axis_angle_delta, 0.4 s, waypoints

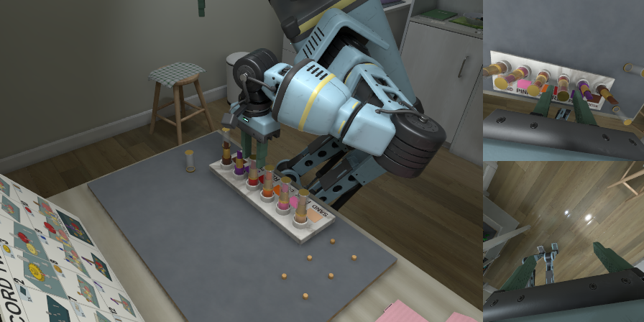R 438 -345 246, 0 0 -100, 0 -100 0, 110. L 311 429 117, 0 0 -100, 58 -82 0, 38. Base. Camera 384 1123 614, -5 -81 -59, -100 6 0

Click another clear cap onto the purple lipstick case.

right position: 0.0 0.0 0.0
left position: 4.1 -2.6 4.7; rotation: 0.33 0.80 -0.51 0.1
base: 0.0 0.0 0.0
